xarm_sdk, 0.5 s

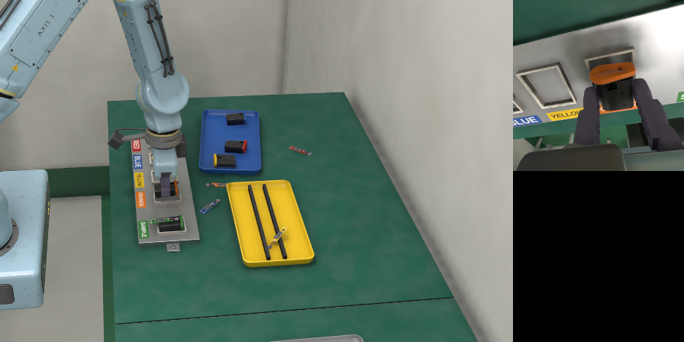R 406 177 41, 0 -1 -100, -1 -100 1, 31. Camera 320 -1234 960, 16 83 -53, 99 -16 4
arm.set_servo_cartesian([406.5, 177.4, 41.0, 179.6, -0.2, -0.3])
arm.set_gripper_position(368)

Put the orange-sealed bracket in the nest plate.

arm.set_servo_cartesian([408.5, 177.4, 28.4, 179.6, -0.2, 0.1])
arm.set_gripper_position(312)
